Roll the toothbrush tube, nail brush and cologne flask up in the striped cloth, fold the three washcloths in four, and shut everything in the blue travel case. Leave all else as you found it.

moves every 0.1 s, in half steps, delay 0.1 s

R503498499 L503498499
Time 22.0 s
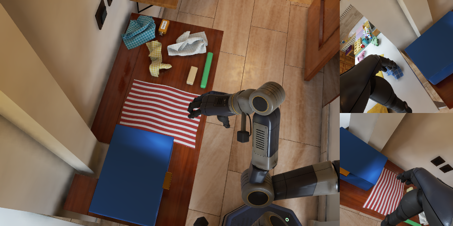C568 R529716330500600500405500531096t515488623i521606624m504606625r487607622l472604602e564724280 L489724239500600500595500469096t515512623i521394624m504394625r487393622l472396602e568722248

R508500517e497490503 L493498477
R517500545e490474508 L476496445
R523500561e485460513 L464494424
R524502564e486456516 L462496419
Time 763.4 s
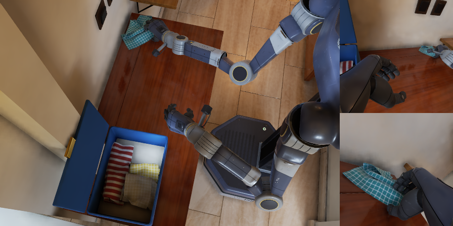C568 R475800472469587538445451568039t514520625i521574625m504575625r488575622l472577609e571753394 L510760357516571569597499477040t515480624i521426625m504426625r488425622l472423609e585763280

R502504505
hold
hold
R502502505492500494500
R501502507482500485500
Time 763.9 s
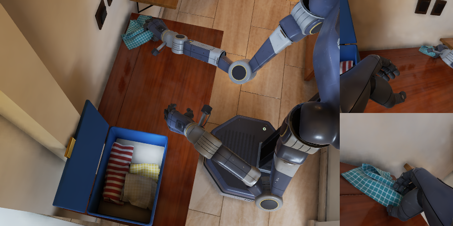C568 R475800473469587538445451568040t515520624i521574625m504575625r488575622l472577609e570753395 L510760357516571569597499477040t515480624i521426625m504426625r488425622l472423609e585763280

R498502505480500482500
R498502504479498484500
R499502502481498485500e452442513
R499502502484500486500
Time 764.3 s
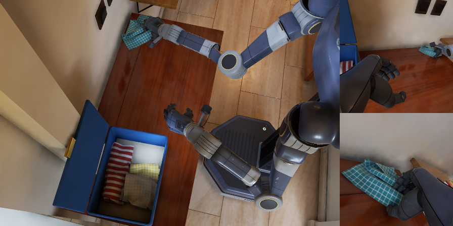C568 R474801474481595523440470574041t515519624i521574625m504575625r488575622l472577609e558739393 L509760357516571569597499477040t515480624i521426625m504426625r488425622l472423609e585764280

R501500503491500491500
Rt500499500
hold
Rt500501500
hold
Rt500502500
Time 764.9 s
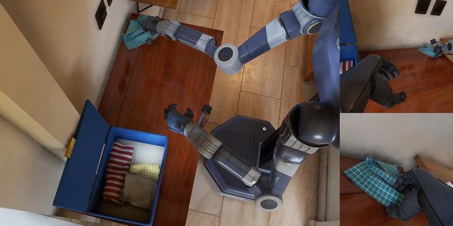C568 R474802474486597517439478576042t515518624i521574625m504575625r488575622l472577609e553733396 L510760357516571569597499477040t515480624i521426625m504426625r488425622l472423609e585764280

hold
R503498503
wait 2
R503498499
hold
Rt500505500i500495500m500495500r500495500l500495500
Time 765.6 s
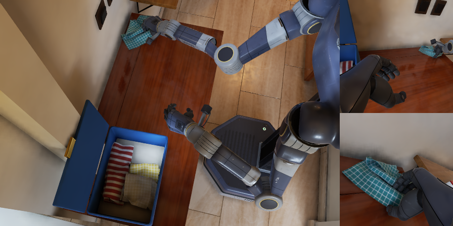C568 R474801474486597517439478576041t515519624i521574625m504575625r488575622l472577609e553733396 L510760357516571569597499477040t515480624i521426625m504426625r488425622l472423609e585764280

R505500498
R506500496t500505500i500495500m500495500r500495500l500495500
R506500496t500505500i500495500m500495500r500495500l500495500
R506500496i500495500m500495500r500495500l500495500
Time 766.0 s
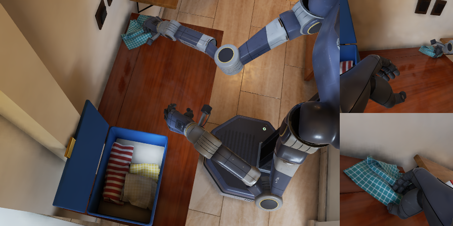C568 R475802474486597518439478576030t515524625i521569625m504570625r488570622l472572609e553733395 L510760357516571569597499477040t515480624i521426625m504426625r488425622l472423609e585764280

R507500494t500504500i500495500m500495500r500495500l500495500
R507500494t500505500i500495500m500495500r500495500l500495500
R506500496t500505500i500495500m500495500r500495500l500495500
R508500497t500505500i500495500m500495500r500495500l500495500
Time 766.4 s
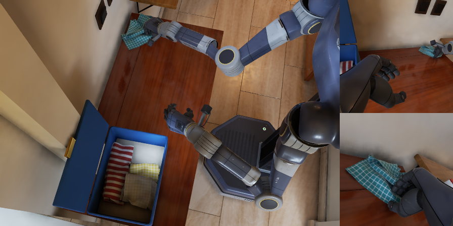C568 R476802472486597517439478576019t515529625i521563625m504563626r488563622l472565609e554734394 L510760357516571569597499477040t515480624i521426625m504426625r488425622l472423609e585764280

R508500497t500505500i500495500m500495500r500495500l500495500
R506500496t499505500i500495500m500495500r500495500l500495500
R505500494t499505500i500494500m500494500r500495500l500495500
R507500494t500505500i500494500m500494500r500495500l500495500
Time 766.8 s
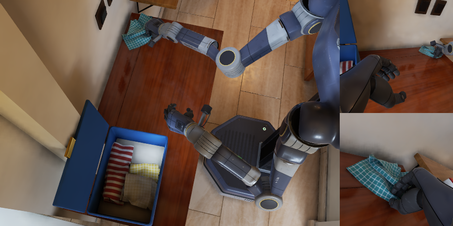C568 R477802471486597518439478576007t515535625i521557626m504557626r488557622l472559609e555734393 L510760357516571569597499477040t515480624i521426625m504426625r488425622l472423609e585764280

R506500496t500505500i500494500m500494500r500495500l501495500
R505500498t500506500i500494499m500494500r500494500l501495500
Rt500507499i500493498m500494499r500494500l500495500
R504500500t500507499i500496499m500498499l500495500
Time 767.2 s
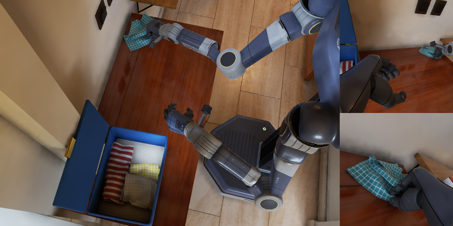C568 R477802471486597518439477576000t515538626i522553626m504552627r487551622l473553609e555734392 L510760357516571569597499477040t515480624i521426625m504426625r488425622l472423609e585764280

Rt501517494i499490496m500494496
Rt503528488i498484493m500491494
Rt504535482i497479490m501488493
Ri495480491
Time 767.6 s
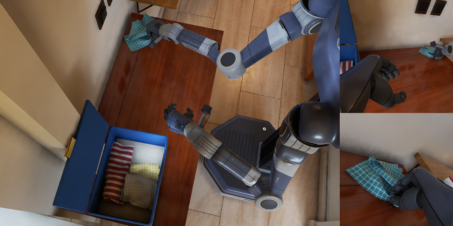C568 R478802470486597517439478576000t515541625i525551626m503553626r487548622l472549609e555734391 L510760357516571569597499477040t515480624i521426625m504426625r488425622l472423609e585764280

Rt504532484i494482492
hold
Ri496480491
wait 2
R505482498499496502500e493482492 L501500503502498501500
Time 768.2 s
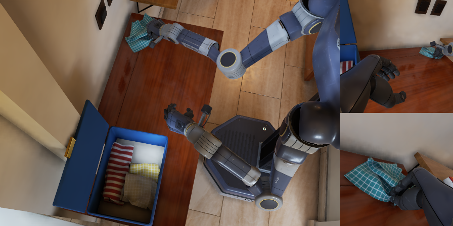C568 R478802470486597517439478576000t514542624i522552626m505553626r487548622l473549609e555734391 L510760357516571569597499477040t515480624i521426625m504426625r488425622l472423609e585764280

R509466495499494502500e490468482 L501500507504498500500
R510460493502494501500e494470480 L501500507504498500500
R510460493502494501500 L502500505504496500500
R510460493500492500500 L501500507
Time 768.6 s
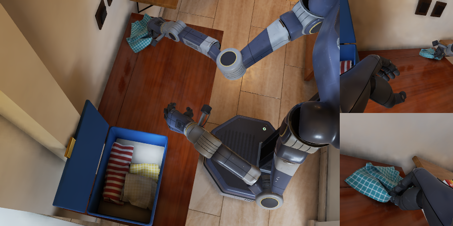C568 R479797469485597517436477573000t514542624i522552626m505553626r487548622l473549609e554729388 L509760358516569570598500478040t515480624i521426625m504426625r488425622l472423609e586764282

R511462496500492500500 L501500507504498500500
R509462495502494501500 L501500507504498500500
R510460493502494501500 L501500507504496500500
R509454484500490500500 L501500507504496500500
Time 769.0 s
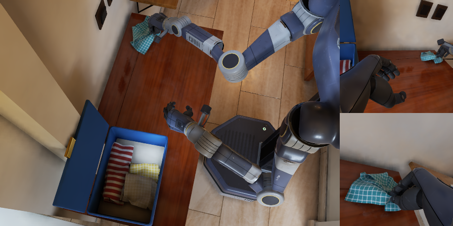C568 R480788468483597517433476570000t514542624i522552626m505553626r487547622l473549609e555727384 L509760360514567573598500481040t515480624i521426625m504426625r488425622l472423609e587765284

R512452475500488500500 L499500506
R513450471500488500500 L499500506503498499500e500502500
R513448471500488500500 L501500507504496500500e503504503
R511448472500486500500e508482477 L501500507504496500500e506506507
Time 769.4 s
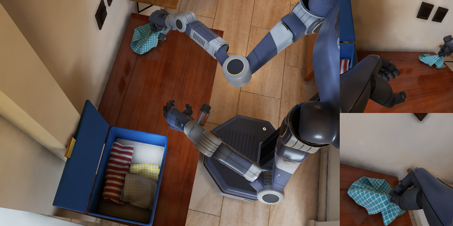C568 R482778463482597516427476564000t514542624i522552626m505553626r488547622l473549609e558725378 L508760361513565575599500483040t515480624i521426625m504426625r488425622l472423609e588766286

R511450472500486500500 L501500507504498500500
R511450472500488500500 L501502507504498500500
R513450471498488499500 L501502507504496500500
R513448471498486499500 L501500507
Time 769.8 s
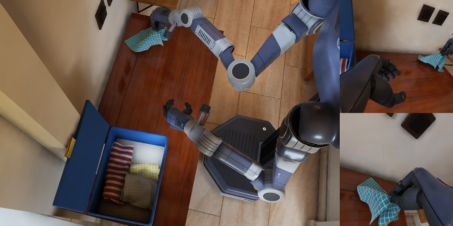C568 R484767456480597514421476556000t514542624i522552626m505553626r488547622l473549609e560722373 L508760363512562578599500485040t515480624i521426625m504426625r488425622l472423609e590767288

R511448472500486500500 L501500507504498500500
R511450472500488500500e506476483 L501500507504498500500
R511452470500488500500e506472483 L501500507504496500500
R510458467500488500500 L501500507
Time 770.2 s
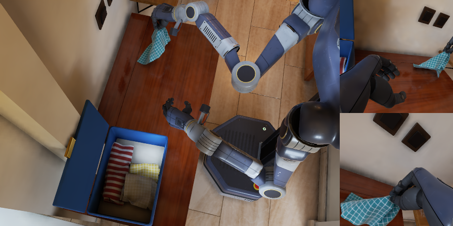C568 R486755449479597512416476548000t514542624i522552626m505553626r488547622l473549609e562718369 L508761364510559580599500487040t515480624i521426625m504426625r488425622l472423609e591768290

R510466463500488500500 L501500507504498500500
R508468462500488500500 L501500507504498500500
R507468461500488500500 L501500507504496500500
R507470461498490499500 L501500507
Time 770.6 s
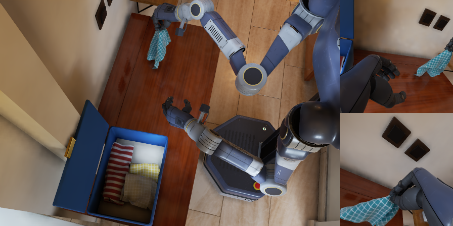C568 R488747441478597510412476540000t514542624i522552626m505553626r488547622l473549609e565714364 L507761366509557582599500489040t515480624i521426625m504426625r488425622l472423609e593769293

R508470462498490499500e515482481 L501500507503498499500
R508470462499488502500e515480482 L501500507504496500500
R508470462500488500500e514482484 L501500507504496500500
R508468462500488500500e516484485 L501500507504498500500e501500498
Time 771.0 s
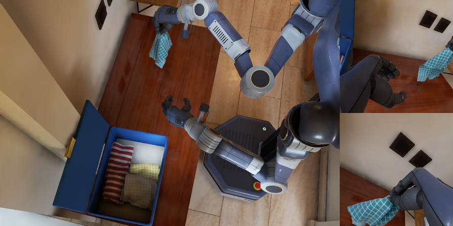C568 R489740432477597508409476533000t514542624i522552626m505553626r488547622l473549609e568710360 L507761367507554584600500492040t515480624i521426625m504426625r488425622l472423609e594770295

R507470461500488500500e516484485 L503502508504498500500e499496488
R507470459500488500500 L501502507504496500500e499496487
R508472464500490500500 L501500507e499496488
R505480480500494500500 L502500505503498499500e497498492
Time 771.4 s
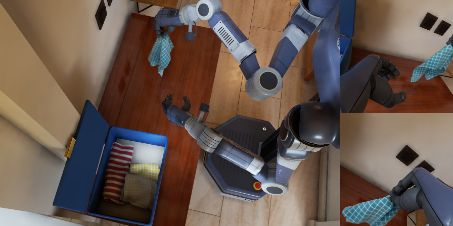C568 R490734423477597506406476524000t514542624i522552626m505553626r488547622l473549609e572707356 L506761369505551586600500494040t515480624i521426625m504426625r488425622l472423609e595769293

R504494495 Le498500499
L502500501500500500500
L502498501
hold
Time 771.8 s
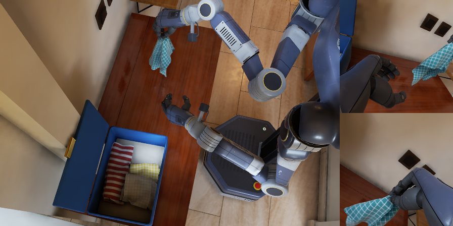C568 R490732420477597506405476522000t514542624i522552626m505553626r488547622l473549609e573705355 L506761369505550586600500495040t515480624i521426625m504426625r488425622l472423609e595769292

hold
hold
hold
hold
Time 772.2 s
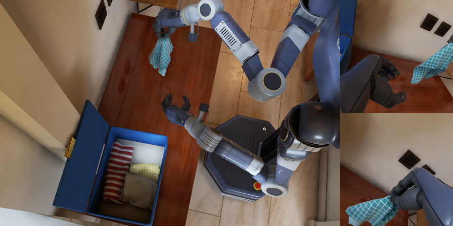C568 R490732420477597506405476522000t514542624i522552626m505553626r488547622l473549609e573705355 L506761369505550586600500495040t515480624i521426625m504426625r488425622l472423609e594769292

hold
hold
hold
hold
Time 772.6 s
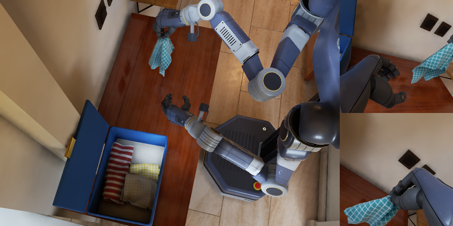C568 R490732420477597506405476522000t514542624i522552626m505553626r488547622l473549609e573705355 L506761369505550586600500495040t515480624i521426625m504426625r488425622l472423609e594769292

hold
hold
hold
hold
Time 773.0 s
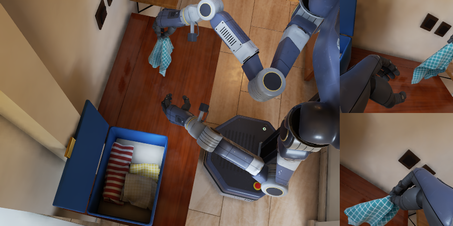C568 R490732420477597506405476522000t514542624i522552626m505553626r488547622l473549609e573705355 L506761369505550586600500495040t515480624i521426625m504426625r488425622l472423609e594769292

hold
hold
hold
hold
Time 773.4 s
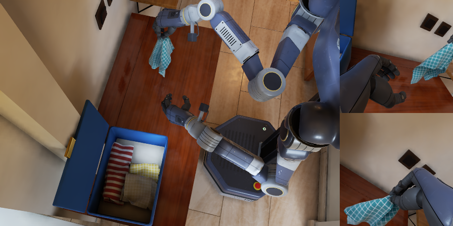C568 R490732420477597506405476522000t514542624i522552626m505553626r488547622l473549609e573705355 L506761369505550586600500495040t515480624i521426625m504426625r488425622l472423609e594769292

hold
hold
hold
hold
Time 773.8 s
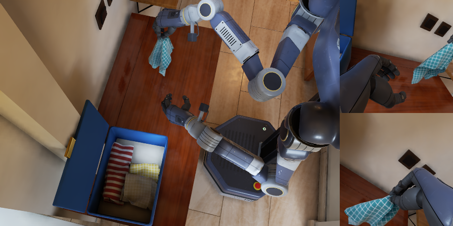C568 R490732420477597506405476522000t514542624i522552626m505553626r488547622l473549609e573705355 L506761369505550586600500495040t515480624i521426625m504426625r488425622l472423609e594769292

hold
hold
hold
hold
R502494501 L499506513504500500500t500499500r500502500l500502500e495498491
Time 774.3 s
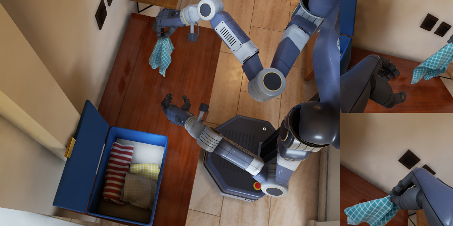C568 R490732420477597506405476522000t514542624i522552626m505553626r488547622l473549609e573705355 L506761369505550586600500495040t515480624i521426625m504426625r488425622l472423609e594769292

R502488501 L495512522508498501500t500494500i500502500m500501500e491494485
R502486501 L491512525509498500500t500498500m500502500e494498495
R504486502 L491512525509498500500t500494499i500503500e495504511
R504488502 L493512525511498500500t500502500i500501500e501506518
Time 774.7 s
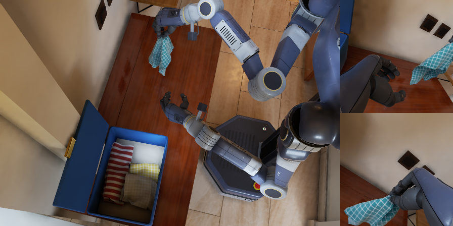C568 R490730420477597506405476522000t514542624i522552626m505553626r488547622l473549609e573704355 L504763373504546589600500496035t515477624i521427625m504427625r488427622l472425609e593768291

R503488503 L493512525511498500500
R502488501 L491512525509498500500
R502488501 L492514523509498500500
R502488501 L493514525511498500500
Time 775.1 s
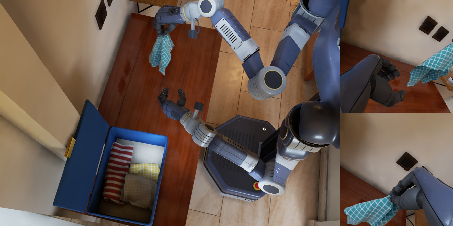C568 R490727420477597506405476522000t514542624i522552626m505553626r488547622l473549609e573703356 L502766379503539592600500497035t515478624i521428625m504428625r488427622l472425609e593770295

R504488502 L491512525511498500500
R504486502 L491512525509498500500
R504486502 L494512524508498501500
R502488501 L494512524510496502500
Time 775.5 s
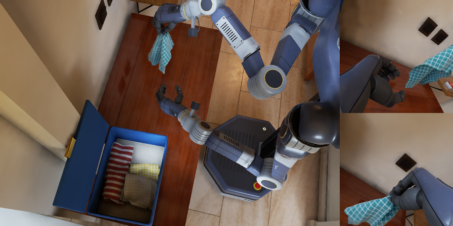C568 R490725420477597506405476522000t514542624i522552626m505553626r488547622l473549609e572702356 L499769384502531595600500498036t515479624i521428625m504428625r488427622l472425609e593771299

R502488501 L492514523509496500500
R504488502 L491514525509498500500
R504488502 L493512525511498500500
R502488501 L491512525511498500500
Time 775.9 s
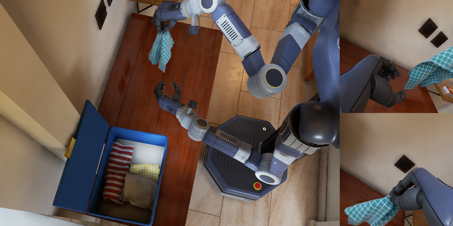C568 R490722420477597506405476522000t514542624i522552626m505553626r488547622l473549609e572700356 L497772389500524597600500500036t515479624i521428625m504428625r488427622l472425609e592771304

R502488501 L492512523509498500500
R502488501 L492512523509498500500
R504488502 L492512523509498500500
R504492502 L495506515
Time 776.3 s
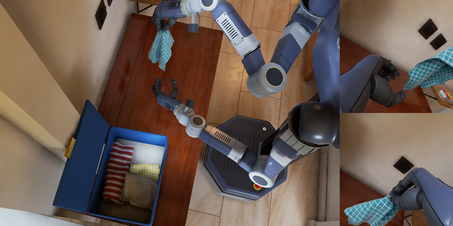C568 R490720420477597505405476522000t514542624i522552626m505553626r488547622l473549609e572699356 L495774395499517599600500501036t515479624i521428625m504428625r488427622l472425609e586771301

L500500504
hold
L504498500502500501500
hold
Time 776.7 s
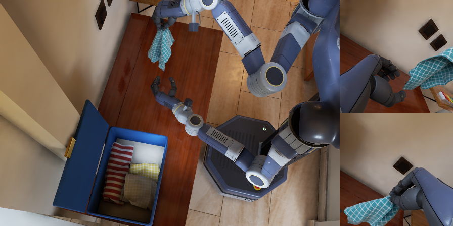C568 R490719420477597505405476522000t514542624i522552626m505553626r488547622l473549609e572699356 L494775397499515599600500501036t515479624i521428625m504428625r488427622l472425609e584770301

hold
hold
hold
hold
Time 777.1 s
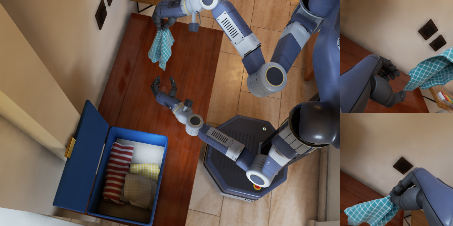C568 R490719420477597505405476522000t514542624i522552626m505553626r488547622l473549609e572699356 L494775397499514599600500501036t515479624i521428625m504428625r488427622l472425609e584771301

R504498502
hold
hold
hold
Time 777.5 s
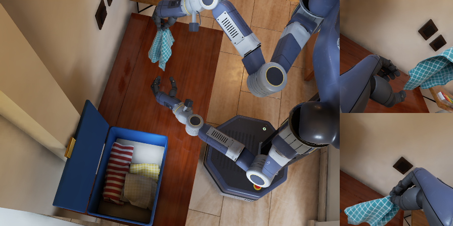C568 R490719420477597506405476522000t514542624i522552626m505553626r488547622l473549609e572699356 L494775397499514599600500501036t515479624i521428625m504428625r488427622l472425609e584771301

hold
hold
hold
L504500511r500504500l500504500
L505502522t500492499i500503500m500502500
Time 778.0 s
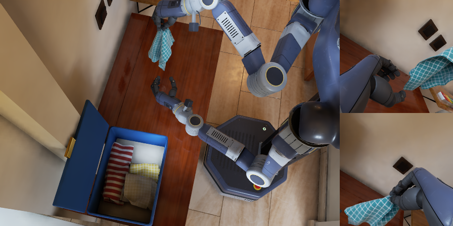C568 R490719420477597506405476522000t514542624i522552626m505553626r488547622l473549609e572699356 L494775397499514599600500501036t515479624i521428625m504428625r488427622l472425609e584771301

L504502526t500497500m500503500r500503500
L504502526t500493499i500503500m500502500
L504502524t501483496i500509498m500505499
L504502524t500497500i500502500m500501500
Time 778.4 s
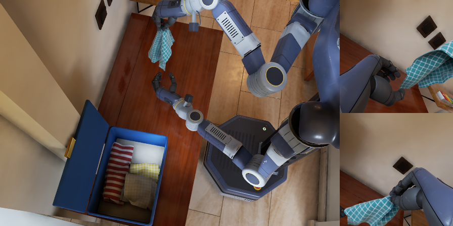C568 R490719420477597506405476522000t514542624i522552626m505553626r488547622l473549609e572699356 L494776402499514599600500501027t515473624i521431625m504430625r488431622l472429609e581770301

L504502524t501491498i500506499m500504499
L504502524t499510502i500496501m500499500
L504502524m500499501
L504502524
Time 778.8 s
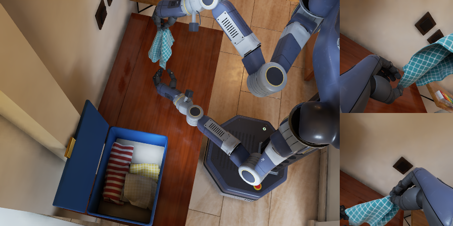C568 R490719420477597506405476522000t514542624i522552626m505553626r488547622l473549609e572699356 L495777408499514599600500501019t515468623i521435625m504433624r488431622l472429609e578770303

L502500514t500504501
hold
hold
hold
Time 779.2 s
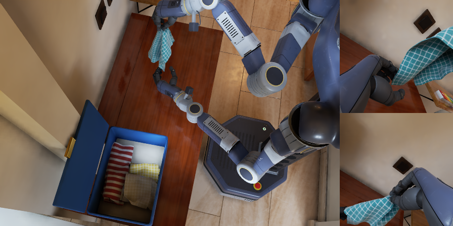C568 R490719420477597505405476522000t514542624i522552626m505553626r488547622l473549609e572699356 L495777410499514599600500501028t515474624i521432625m504431626r488431622l472429609e576770304

hold
hold
hold
hold
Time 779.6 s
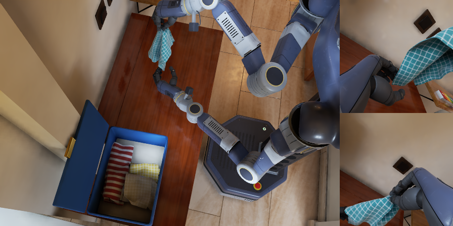C568 R490719420477597505405476522000t514542624i522552626m505553626r488547622l473549609e572699356 L495777410499514599600500501028t515475624i521432625m504431626r488431622l472429609e576770304

hold
hold
hold
hold
hold
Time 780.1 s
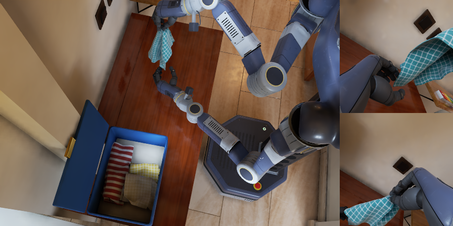C568 R490719420477597505405476522000t514542624i522552626m505553626r488547622l473549609e572699356 L495777410499514599600500501028t515475624i521432625m504431626r488431622l472429609e576770304

hold
hold
hold
hold
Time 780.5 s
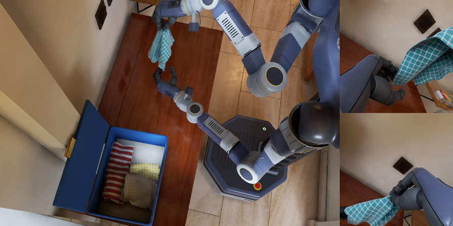C568 R490719420477597505405476522000t514542624i522552626m505553626r488547622l473549609e572699356 L495777410499514599600500501028t515475624i521432625m504431626r488431622l472429609e576770304

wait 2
L504496500t500495500i500504500m500506500r500505500l500505500
L504492500
L503490499t500495500i500504500m500506500r500505500l500505500
L503492499t500496500i500504500m500506499r500505500l500505500
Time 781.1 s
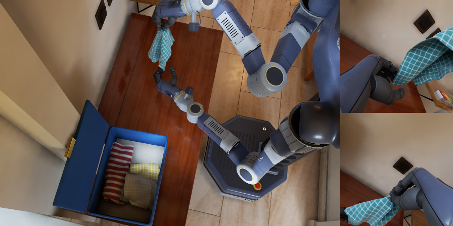C568 R490719420477597505405476522000t514542624i522552626m505553626r488547622l473549609e572699356 L495777410499514599600500501021t515471624i521435625m504436626r488434622l472433609e575770303

Lt500496500i500504500m500506500r500505500l500505500
Lt500496500i500504500m500505500r500505500l501505500
Lt500496500i500504500m500505500r500505500l501505500
Lt500496500i500504500m500505500r500505500l500505500
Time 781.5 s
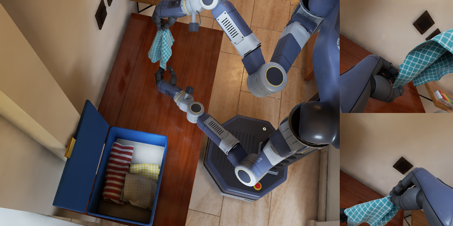C568 R490719420477597505405476522000t514542624i522552626m505553626r488547622l473549609e572699356 L495776410499514599600500501011t515466624i521440625m504442626r488440622l472438609e574769302

Lt500496500i500505500m500505500r500505500l500505500
Lt500496500i500505500m500504500r500505500l500505500
Lt500496500i500505500m500504500r500505500l500505500
Lt500495500i500505500m500505500r500505500l500505500
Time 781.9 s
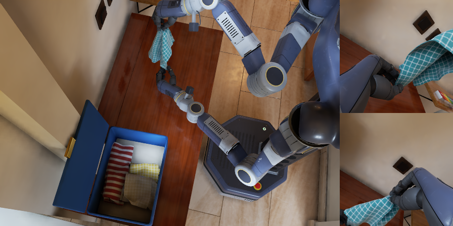C568 R490719420477597505405476522000t514542624i522552626m505553626r488547622l473549609e572699356 L495776410499514599600500501000t515462624i521445625m504448626r488446622l472445609e574769302

Lt500494500i500506500r500505500l500505500
Lt500492499i500507498
Lt501489497i499507498m500504498
Lt502476491i498512495m500508496
